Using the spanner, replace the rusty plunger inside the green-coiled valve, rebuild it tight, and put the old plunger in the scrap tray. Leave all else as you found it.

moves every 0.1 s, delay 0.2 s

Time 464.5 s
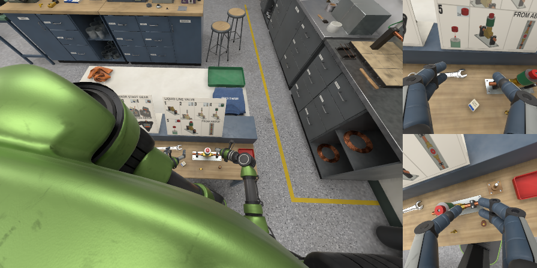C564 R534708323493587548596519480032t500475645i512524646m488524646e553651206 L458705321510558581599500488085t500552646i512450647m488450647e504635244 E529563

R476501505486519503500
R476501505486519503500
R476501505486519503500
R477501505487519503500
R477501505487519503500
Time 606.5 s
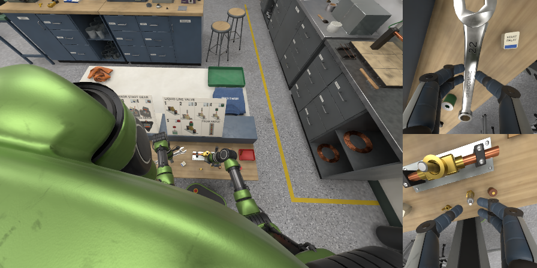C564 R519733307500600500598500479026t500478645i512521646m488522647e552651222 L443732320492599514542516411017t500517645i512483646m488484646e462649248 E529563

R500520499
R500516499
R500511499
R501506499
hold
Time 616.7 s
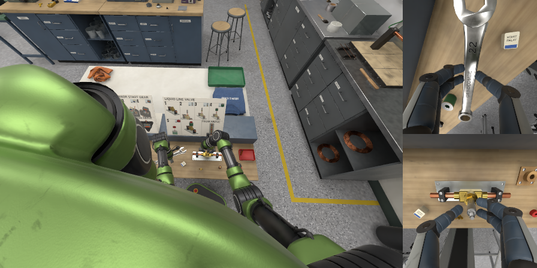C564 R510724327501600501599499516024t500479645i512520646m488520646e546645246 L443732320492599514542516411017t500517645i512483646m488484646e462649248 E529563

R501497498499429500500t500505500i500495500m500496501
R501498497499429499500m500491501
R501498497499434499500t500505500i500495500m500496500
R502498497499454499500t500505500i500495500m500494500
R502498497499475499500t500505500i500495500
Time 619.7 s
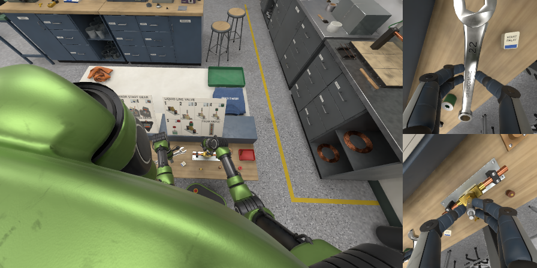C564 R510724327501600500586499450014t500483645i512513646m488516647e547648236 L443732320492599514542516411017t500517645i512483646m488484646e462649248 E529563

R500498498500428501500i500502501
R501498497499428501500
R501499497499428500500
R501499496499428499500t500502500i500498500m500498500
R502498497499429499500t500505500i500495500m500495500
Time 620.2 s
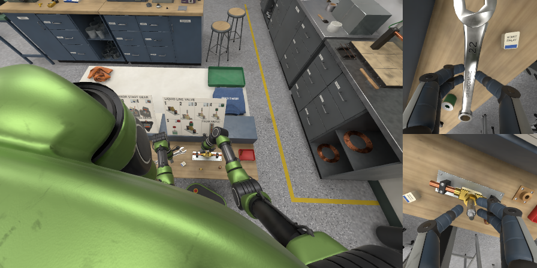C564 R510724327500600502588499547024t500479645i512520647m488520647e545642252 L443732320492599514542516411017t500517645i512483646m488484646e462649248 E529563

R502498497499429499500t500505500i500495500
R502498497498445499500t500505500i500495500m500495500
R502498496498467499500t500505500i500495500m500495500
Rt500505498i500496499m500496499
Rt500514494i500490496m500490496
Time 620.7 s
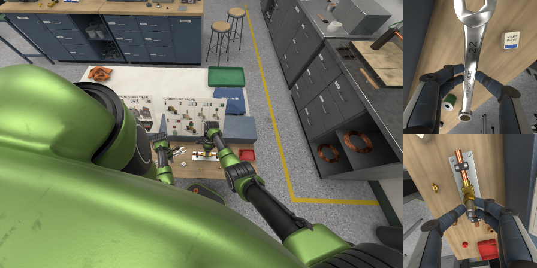C564 R510724326499600501514499599013t500484646i512515647m488515647e537632267 L443732320492599514542516411017t500517645i512483646m488484646e462649248 E529563

R501499498500499499500t500516492i500489494m500487494
Rt500514494i500491496
R500498500500507499500t500516492i500489496m500485494
R500498500500527500500t500514494i500492497m500487495
R500498500501549500500t500512495i500494498m500488496
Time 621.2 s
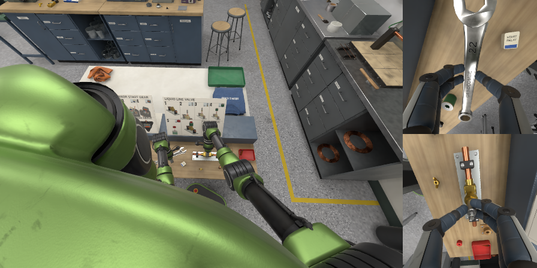C564 R510724326500600500507500600005t500489644i512509645m488512646e536631269 L443732320492599514542516411017t500517645i512483646m488484646e462649248 E529563

R500498500501564500500t500513494i500494498m500488495
R500499500500570501500t500515493i500493497m500487494
R500499500500572501500t500516492i500492496m500486494
R500499500500573502500t500516493i500492497
R500498500500573502500t500515493
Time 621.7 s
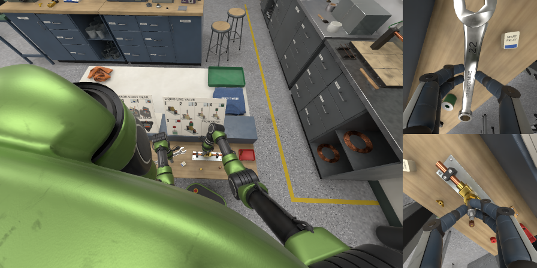C564 R510724327501600501573499569004t500488644i512508645m488512646e541637261 L443732320492599514542516411017t500517645i512483646m488484646e462649248 E529563

R500498500500573502500
R500499500501572501500
R500499500501571501500
R501498499501567501500t500514494i500493497m500487495
R500499499501562501500t500512494i500494497m500488495
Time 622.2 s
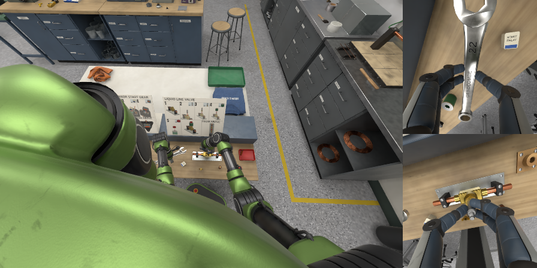C564 R510724327501600499596499472004t500489644i512508645m488512646e546646243 L443732320492599514542516411017t500517645i512483646m488484646e462649248 E529563

R500498499502546501500t500506498i500497499m500495498
R499498499502525501500t500499500i500501500m500501500
R499499498502496501500t500498500i500501500m500502500
R499499498501470500500t500497500i500503500m500502500
R499499497500451500500t500496500i500504500m500503500
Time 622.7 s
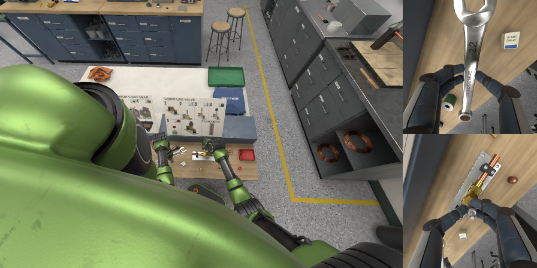C564 R510724328500600500558500418007t500488645i512509645m488514647e547649233 L443732320492599514542516411017t500517645i512483646m488484646e462649248 E529563

R498499498500439500500t500493501i500509501m500506500
R498499498501433501500t500493501i500510501m500505500
R499498499501430501500t500496501i500507501
R500498498500429501500
R500498498499428501500
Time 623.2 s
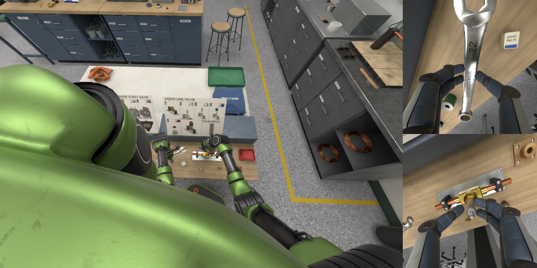C564 R510724327501600501598499479022t500480645i512518646m488519646e547647240 L443732320492599514542516411017t500517645i512483646m488484646e462649248 E529563

R501499497499428500500
R501498497499428500500
R501498497499429500500t500505500i500495500m500495500
R502498497499429499500
R502498497499437499500t500506500
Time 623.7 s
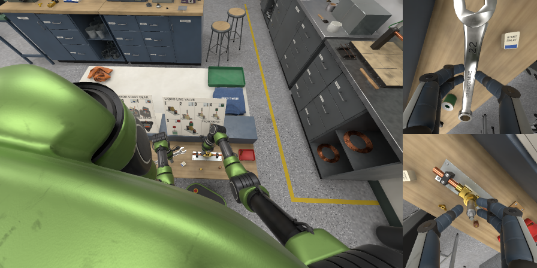C564 R510724327500600502568499574024t500479646i512520646m488520646e543639258 L443732320492599514542516411017t500517645i512483646m488484646e462649248 E529563

R502498497499458499500t500506500i500495500m500495500
Rt500504500i500495500m500495500
R501499498499493499500t500502499i500499500m500499500
R501499499t500507496i500496498m500495497
Rt500513493i500493496m500491495
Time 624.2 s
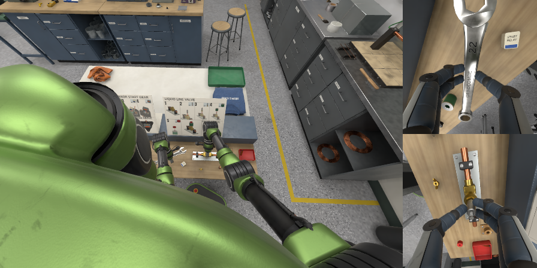C564 R510724326499600501508499600010t500487646i512513647m488514647e537631268 L443732320492599514542516411017t500517645i512483646m488484646e462649248 E529563

Rt500511495m500491496
R501499499500502500500t500510496i500495498
R500498500501519500500t500516493i500491497m500487495
R500499500501541500500t500520490i500488495m500484493
R499499500501559500500t500522488i500488494m500482492
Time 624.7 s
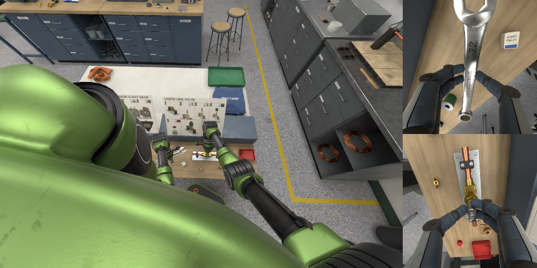C564 R510724326500600500508500600006t500489644i512510644m488513646e536631269 L443732320492599514542516411017t500517645i512483646m488484646e462649248 E529563

R500498501500568501500i500488495
R500498501500572501500t500520489i500489495m500484493
R500498501500573501500t500520490i500490496
R500498501500573501500t500519490
R500498500500573502500
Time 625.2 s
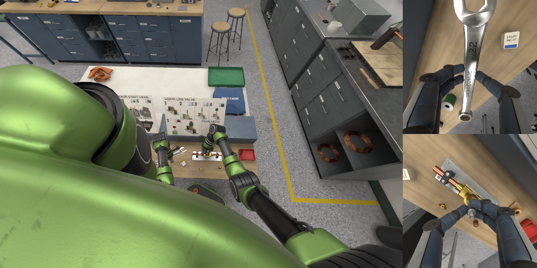C564 R510724327501600501581499559004t500489644i512508644m488512645e542639259 L443732320492599514542516411017t500517645i512483646m488484646e462649248 E529563

R501498500501573502500
R501498500501572502500
R501498500501569502500t500518491i500491496m500485493
R501498499501564501500
R500498499502553501500t500511495i500495497m500491496
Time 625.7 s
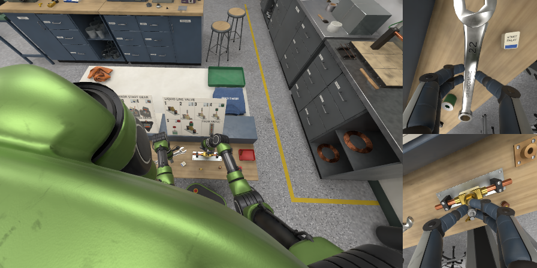C564 R510724327501600499592499460004t500489644i512508644m488512645e547647241 L443732320492599514542516411017t500517645i512483646m488484646e462649248 E529563

R500498499502533501500t500502499i500499499m500498499
R499498498502509501500t500499500i500501500m500501500
R499498498501480500500t500497500i500502500m500502500
R499499497500459500500t500497500i500503500m500503500
R499499497500443500500t500495500i500506500m500505500
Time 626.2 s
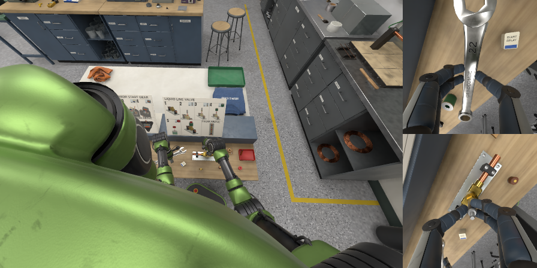C564 R510724328500600500560500420007t500488644i512510645m488514646e547649233 L443732320492599514542516411017t500517645i512483646m488484646e462649248 E529563

R498499498500435501500t500493500i500509501m500505500
R498499499501431501500t500493501i500508502m500503501
R499498499501429501500t500496501m500502501
R500498498500428501500i500502501
R501498498499428501500
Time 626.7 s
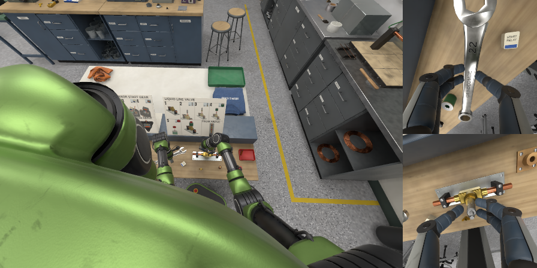C564 R510724327501600501600499491023t500479645i512519646m488519646e547646242 L443732320492599514542516411017t500517645i512483646m488484646e462649248 E529563

R501498497499429500500
R501498497499429500500t500503500i500497500m500496500
R502498497499429499500t500509500i500496500m500495500
R502498497499431499500t500504500i500496500m500495500
R502498497499449499500t500505500i500496500m500495500
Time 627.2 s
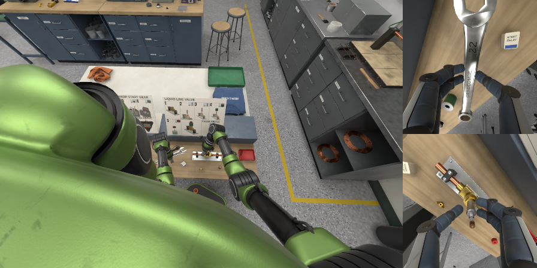C564 R510724327499600502558499581022t500480645i512519646m488518647e542638260 L443732320492599514542516411017t500517645i512483646m488484646e462649248 E529563

R501499497499471499500t500504500i500496500m500495500
Ri500496500
Rt500503498i500498499m500497498
Rt500510495i500493497m500491496
R501499499t500515492i500490495m500487494
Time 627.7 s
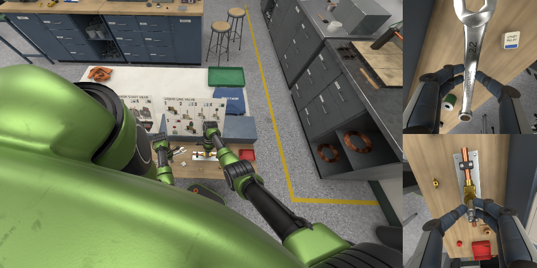C564 R510724326499600501507499600010t500486646i512513646m488513647e536631269 L443732320492599514542516411017t500517645i512483646m488484646e462649248 E529563

R501499499500511499500
R500498500500532500500t500513494i500494498m500487495
R500498500500553500500t500515492i500493497m500485493
R500498500500566501500t500518491i500491496m500483492
R500498500500570501500t500520489i500489495m500482491
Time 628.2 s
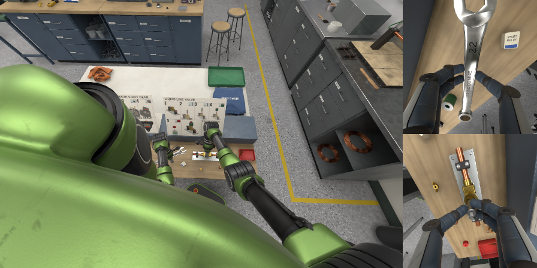C564 R510724326500600501526499597005t500489644i512508644m488512646e537632268 L443732320492599514542516411017t500517645i512483646m488484646e462649248 E529563

R500498500500572501500
R500498500500572501500t500521489m500481491
R500498500500573501500
R500498500501573502500
R500498500501573502500
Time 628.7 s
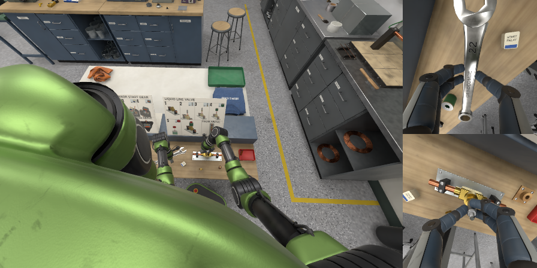C564 R510724327501600500595499530003t500489643i512508644m488512646e544642253 L443732320492599514542516411017t500517645i512483646m488484646e462649248 E529563

R501498500501570502500
R501498499501566501500
R500498499501560501500t500516492i500491496m500485493
R500498499502542501500t500506498i500497499m500494498
R499498499502520501500t500499500i500501500m500501500
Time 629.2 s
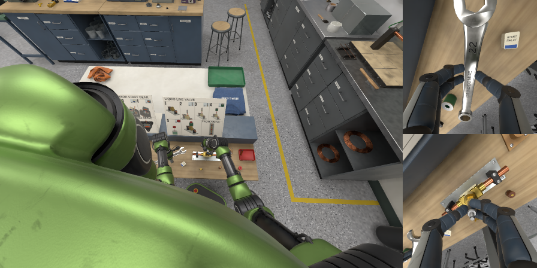C564 R510724327501600499576499435003t500489643i512508644m488512646e547648237 L443732320492599514542516411017t500517645i512483646m488484646e462649248 E529563

R499498498502490500500t500498500i500502500m500502500
R499498498501466500500t500497500i500503500m500502500
R498499498500448500500t500496500i500504500m500503500
R498499498500437500500t500494500i500507501m500505500
R498499498501432501500t500494501i500509502
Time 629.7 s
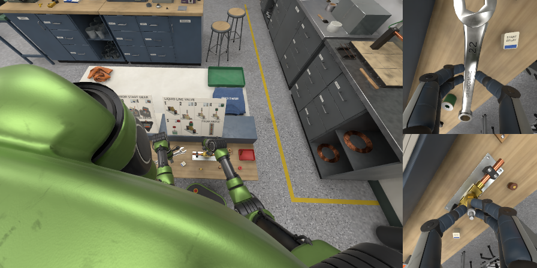C564 R510724327500600500574500433010t500486644i512511644m488514646e547648234 L443732320492599514542516411017t500517645i512483646m488484646e462649248 E529563

R499498498501429501500i500509502
R500498498500428501500t500498501i500505501m500502500
R501498498500428501500i500501501
R501498498499429500500
R501499497499429500500
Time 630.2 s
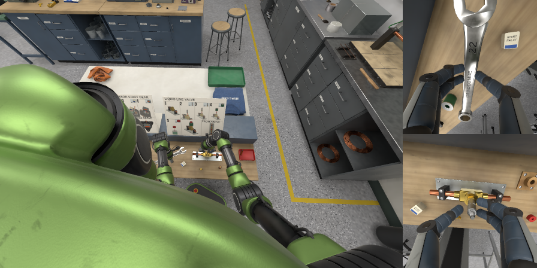C564 R510724327501600501597499525023t500479645i512521646m488519646e546644248 L443732320492599514542516411017t500517645i512483646m488484646e462649248 E529563

R501498497499429499500t500504500i500495500m500496500
R502498497499429499500i500494500
R502498497499441499500t500504501
R502498497499463499500t500504501i500494500m500496501
R502499498499482499500t500505500m500496500
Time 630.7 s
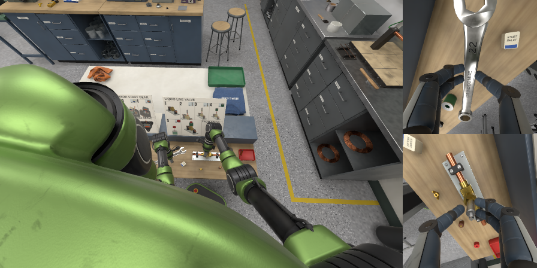C564 R510724326499600502530499596017t500482645i512516647m488517646e539634265 L443732320492599514542516411017t500517645i512483646m488484646e462649248 E529563

Rm500496501
R501499499t500504498i500497499m500497499
Rt500509496i500494497m500494497
R500499499500504499500t500512495i500491496m500491496
R500499499500524500500
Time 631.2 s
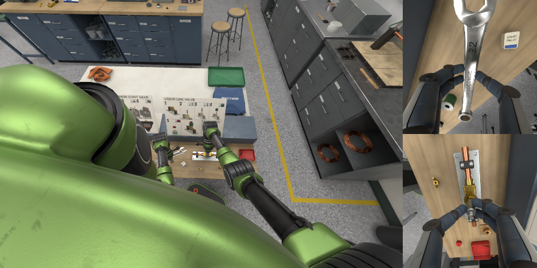C564 R510724326499600500506500600008t500487645i512511647m488513647e536631269 L443732320492599514542516411017t500517645i512483646m488484646e462649248 E529563

R500499500501546500500t500513494i500492497m500490496
R499499500501562500500
R499498500500569501500
R499498500500571501500
R500498500500572502500
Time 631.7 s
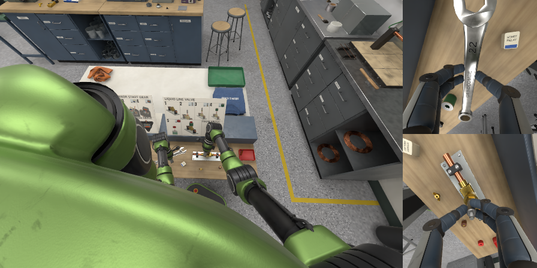C564 R510724326501600501554499584005t500488645i512508645m488512646e539635265 L443732320492599514542516411017t500517645i512483646m488484646e462649248 E529563

R500498500500572501500
R500498500500572501500
R500498500501572501500
R500499500501571501500
R501498500502567501500
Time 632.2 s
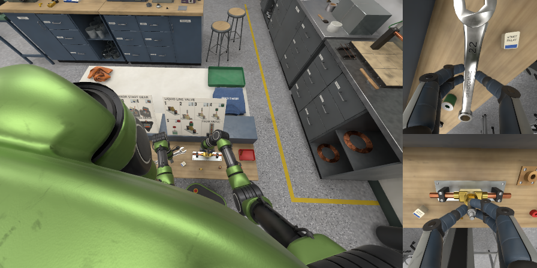C564 R510724327501600499600499496005t500489644i512508645m488512646e546644247 L443732320492599514542516411017t500517645i512483646m488484646e462649248 E529563

R501499499502563501500
R500498499502549501500t500506498i500497499m500495498
Rt500501500i500499500m500499500
R499498499501501500500t500498500i500501500m500501500
R499499498501474500500t500497500i500503500m500502500
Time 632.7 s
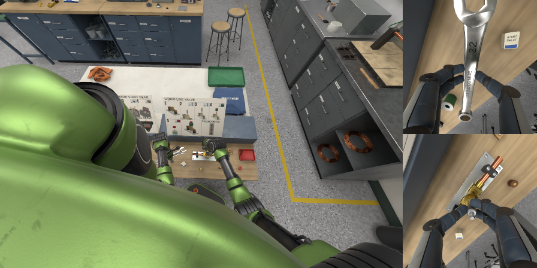C564 R510724327500600499561500420005t500488645i512509646m488512646e547648234 L443732320492599514542516411017t500517645i512483646m488484646e462649248 E529563

R499499498501454499500t500496499i500504499m500503499
R499500497501441500500t500493500i500508500m500506500
R499499498500434500500i500509500
R499499498500430501500t500496501i500507501
R499498499500429501500t500498501
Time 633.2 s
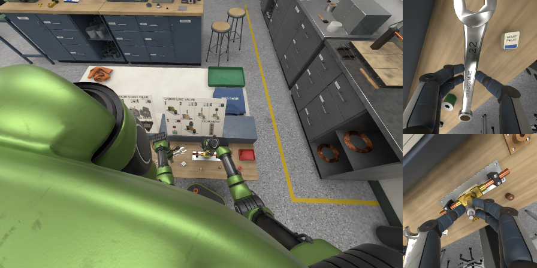C564 R510724327501600500590499457017t500482645i512515646m488517646e547648237 L443732320492599514542516411017t500517645i512483646m488484646e462649248 E529563

R500499498500428501500
R500498497499428500500
R501498497499428500500
R502498497499428499500t500505500i500495500m500495500
R502499497499429499500
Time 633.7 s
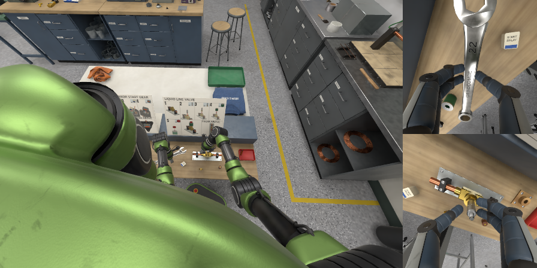C564 R510724327500600502584499555024t500479646i512520646m488520646e544641254 L443732320492599514542516411017t500517645i512483646m488484646e462649248 E529563

R502498496499434499500t500505500
R502498496498454499500t500505500i500495500m500495500
R502498497498475499500t500505500i500495500m500495500
Rt500501500i500499500m500499500
R501499498t500511495i500493497m500492497
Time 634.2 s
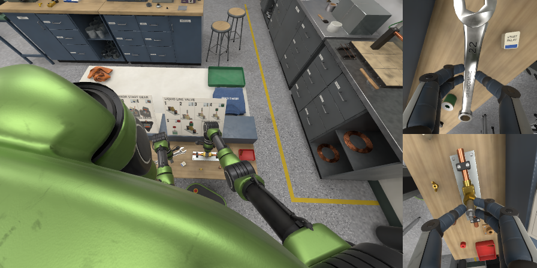C564 R510724326499600501511499599012t500485646i512514647m488514647e537632268 L443732320492599514542516411017t500517645i512483646m488484646e462649248 E529563

Rt500520489i500487493m500485493
Ri500487494
Rt500517492i500490496m500485494
R501498500501505500500t500518491i500490496m500484493
R500498500501525500500i500490496m500483493
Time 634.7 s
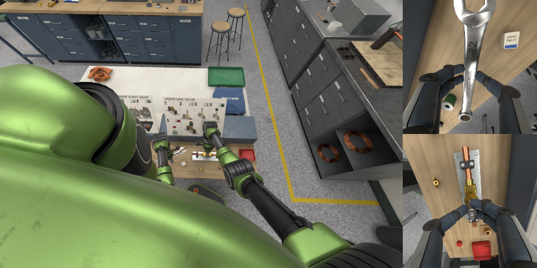C564 R510724326499600500507500600004t500489644i512509644m488512646e536630270 L443732320492599514542516411017t500517645i512483646m488484646e462649248 E529563

R500498500501547500500
R500498500500563500500m500484493
R500498500500570501500i500492497
R500498501500572501500t500517492
R500498500500573501500
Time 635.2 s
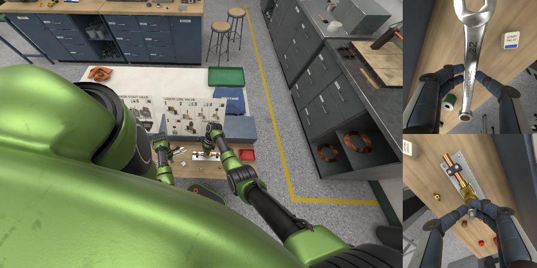C564 R510724326501600501555499583004t500489644i512508644m488512646e540635264 L443732320492599514542516411017t500517645i512483646m488484646e462649248 E529563

R500498500500573502500t500516492i500493497m500485493
R500498500500573502500
R500498500501573502500t500516493m500486494
R501498500501572501500t500515493
R501498499501568501500
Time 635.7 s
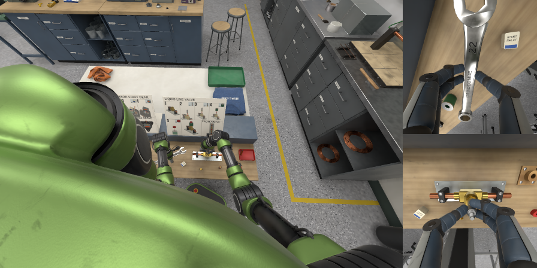C564 R510724327501600500600499495004t500489644i512508644m488512646e546644247 L443732320492599514542516411017t500517645i512483646m488484646e462649248 E529563

R501499499501563501500i500494497m500487494
R500498499502548502500t500507497i500497499m500494498
R499498499t500499500i500501500m500501500
R499498498502499501500t500498500i500501500m500501500
R499499498501472500500t500497500i500502500m500502500
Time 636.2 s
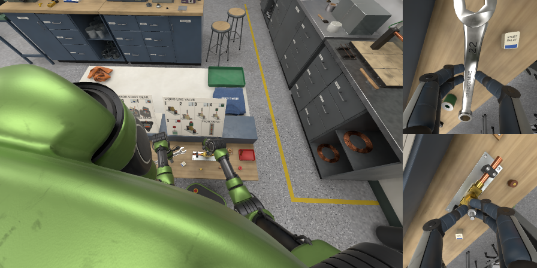C564 R510724327500600499560499420005t500489644i512508645m488513646e547648234 L443732320492599514542516411017t500517645i512483646m488484646e462649248 E529563

R499499498500453500500t500496500i500504500m500503500
R498499498500440500500t500494501i500508501m500506500
R498499498501434501500t500494501i500510501m500505500
R499499498501430501500
R499498498500429501500i500504501
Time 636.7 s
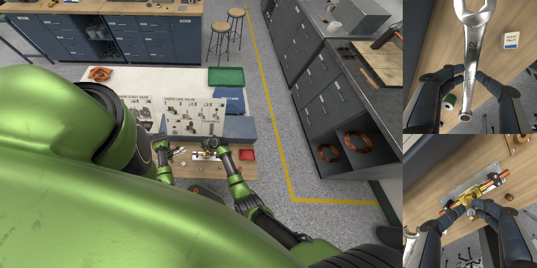C564 R510724327501600500591499458017t500483645i512514645m488518646e547648238 L443732320492599514542516411017t500517645i512483646m488484646e462649248 E529563

R500498498500428501500
R501498498499428500500
R501498497499428500500
R501498497499429500500t500505500i500495500m500495500
R502498497499429499500
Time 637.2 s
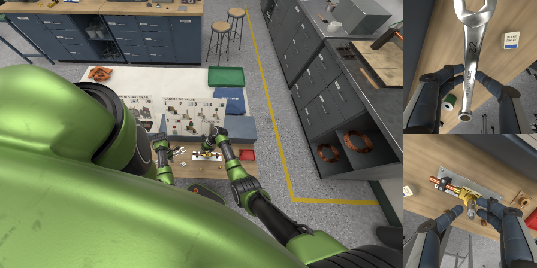C564 R510724327500600502582499557024t500479645i512520646m488520646e544641254 L443732320492599514542516411017t500517645i512483646m488484646e462649248 E529563

R502498497499436499500t500505500i500495500
R502498497499456499500t500505500i500495500m500495500
R501499497499477499500t500504500i500495500m500495500
R501499498t500505498i500496499m500496499
Rt500515493i500490495m500489495
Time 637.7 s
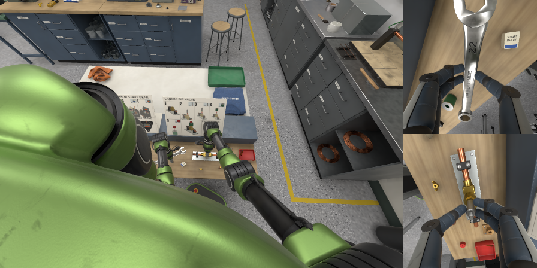C564 R510724326499600501511499599012t500486646i512514647m488514647e537632268 L443732320492599514542516411017t500517645i512483646m488484646e462649248 E529563

Rt500520489i500486493m500484492
R501499499500501500500t500516492i500490496m500487494
R501498500500517500500t500512495i500494499m500488496
R500498500500539500500t500513494i500495498m500487495
R500499500500557500500t500515493i500494498m500485494
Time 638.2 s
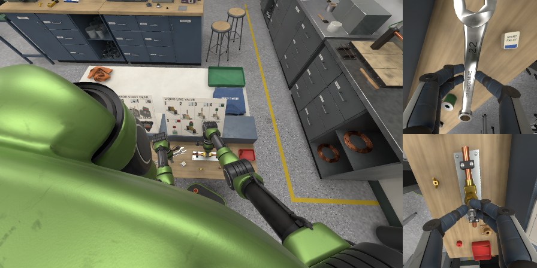C564 R510724326500600500508500600004t500489644i512507644m488513646e536631269 L443732320492599514542516411017t500517645i512483646m488484646e462649248 E529563

R500499500500567500500t500516492i500493497
R500499500500570501500i500494498
R500499500500572501500t500515493i500495498m500486494
R500499500500572501500
R500498500500572501500
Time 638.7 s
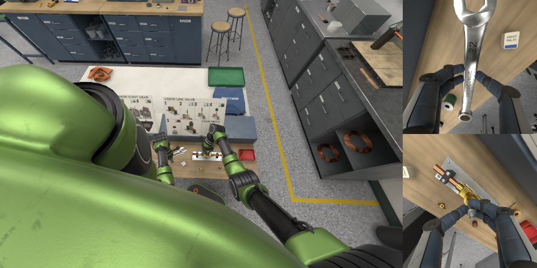C564 R510725327501600501578499562004t500489644i512507644m488512646e542638260 L443732320492599514542516411017t500517645i512483646m488484646e462649248 E529563

R501499500501572502500
R501499500501572502500
R501498499501570502500t500514494i500496498
R500499499501566501500
R500499499502555501500
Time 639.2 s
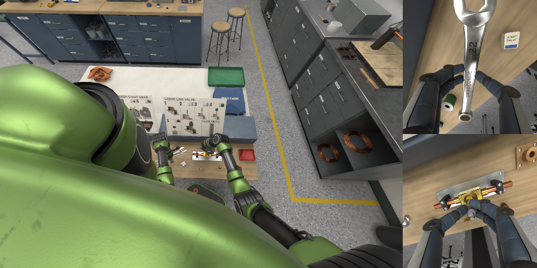C564 R510725327501600499594499465004t500489644i512507644m488512646e547646242 L443732320492599514542516411017t500517645i512483646m488484646e462649248 E529563

R499498499502536501500m500487494
Rt500513494
hold
hold
Rm500484494
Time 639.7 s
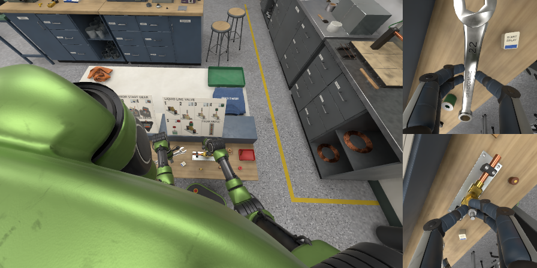C564 R510725328500600500558500419004t500490644i512507644m488513646e547649234 L443732320492599514542516411017t500517645i512483646m488484646e462649248 E529563

Rt500511496i500497499m500486495
Rt500504498i500499499m500494498
Rt500499500i500501500m500501500
Rt500498500i500502500m500502500
Rt500497500i500503500m500503500
Rt500496500i500505500m500503500
Rt500491500i500512501m500507499
Rt500492501i500515502m500507500
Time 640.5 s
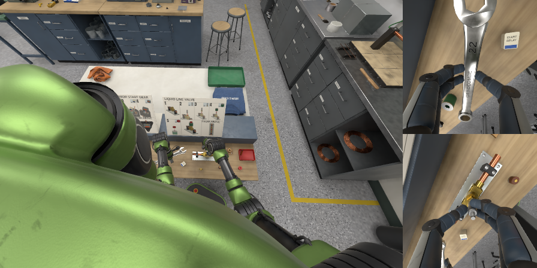C564 R510724328500600500557500418009t500487644i512509644m488517647e547649233 L443732320492599514542516411017t500517645i512483646m488484646e462649248 E529563

Rt500493501i500515502m500504500
Ri500507501m500501500
R501499499i500501500
R501488499i500498500
R501474499
